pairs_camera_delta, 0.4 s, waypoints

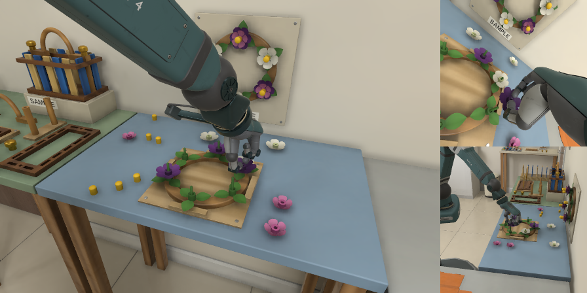R 48 43 555, 4 87 49, 59 -42 69, 3, tips 18 33 107, 18 59 108, 6 44 65. Base. Camera 407, 2 -85 -52

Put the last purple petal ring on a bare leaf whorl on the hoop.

position x=-11 y=+4 z=-4 rotation rx=+0.0 ry=-0.7 rz=-0.4 grip=-3 thumb thumb_x=+0 thumb_y=+3 thumb_z=-1 index index_x=+1 index_y=-3 index_z=-2 middle middle_x=+0 middle_y=+0 middle_z=+0 | base forward=+0 left=+0 turn_left=+0.0
